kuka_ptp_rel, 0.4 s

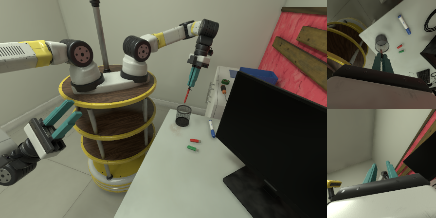R joints 60 71 39 102 57 99 -112, 528 -185 319, 7 75 66, 83 32 -45, 32. L joints 106 72 109 129 119 -83 115, 372 345 234, 12 -28 -95, 99 0 13, 8. Camera 938 -121 571, -72 39 -58, 45 89 5

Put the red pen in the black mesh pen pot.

R: PTP_REL {A1 0.02, A2 0.07, A3 -0.04, A4 -0.14, A5 -0.06, A6 0.08, A7 0.06}
L: PTP_REL {A1 -1.41, A2 3.55, A3 -6.57, A4 2.95, A5 -7.22, A6 3.39, A7 2.03}
L: GRIP(0.0)
